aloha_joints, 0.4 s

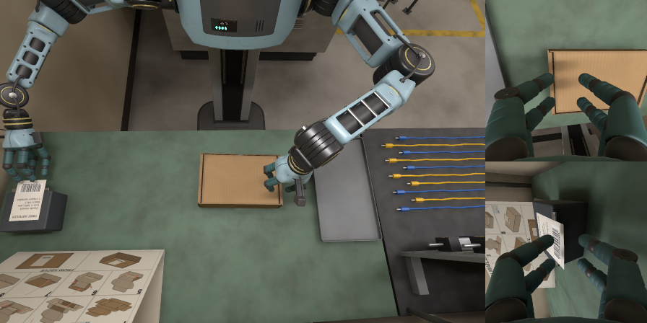R joints 136 119 -143 87 -71 30 -48, 461 -609 81, 84 2 -54, -54 -1 -84, 30, tips 19 -23 131, 19 24 131, -19 23 131, -19 -23 131. L joints 87 34 -82 91 -93 87 -36, 524 99 170, 9 -12 -99, -5 -99 12, 30, tips 19 23 131, 19 -23 131, -19 -23 131, -19 23 131. Torso joints 720. Base. Camera 667 -48 795, -31 7 -95, 4 100 6
[1.513, 0.590, -1.434, 1.584, -1.622, 1.524, -0.625, 0.26, 0.019, 0.023, 0.131, 0.019, -0.023, 0.131, -0.019, -0.023, 0.131, -0.019, 0.023, 0.131, 2.378, 2.079, -2.488, 1.514, -1.233, 0.519, -0.839, 0.27, 0.019, -0.023, 0.131, 0.019, 0.024, 0.131, -0.019, 0.023, 0.131, -0.019, -0.023, 0.131, 0.720, 0.000, 0.000, 0.000]

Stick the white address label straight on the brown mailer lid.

[1.513, 0.591, -1.433, 1.585, -1.622, 1.524, -0.624, 0.26, 0.019, 0.023, 0.131, 0.019, -0.022, 0.131, -0.019, -0.022, 0.131, -0.019, 0.023, 0.131, 2.190, 1.874, -2.523, 1.467, -0.803, 0.337, -1.058, 0.27, 0.019, -0.023, 0.131, 0.019, 0.023, 0.131, -0.019, 0.023, 0.131, -0.019, -0.023, 0.131, 0.719, 0.000, 0.000, 0.000]
